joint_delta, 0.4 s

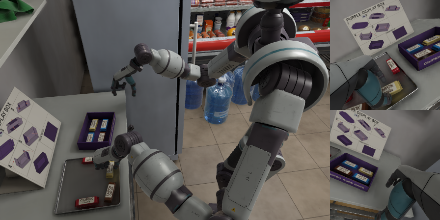R joints 35 27 -20 113 27 -88 27, 670 -175 140, -2 10 -99, 100 8 -1, 56, tips 22 6 153, 21 110 155, 9 54 93. L joints 28 44 -31 113 24 -71 55, 636 241 37, 3 -16 -99, -98 -19 0, 21, tips 21 -29 153, 22 -87 155, 9 -54 93. Torso joints 556. Base. Camera 276 881 948, 12 -75 -65, -99 -15 -1

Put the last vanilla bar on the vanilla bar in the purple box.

R500500500500500500500499t500500500i500501500m500500500 L502500500496501501498501t500500500i499500500m500500500
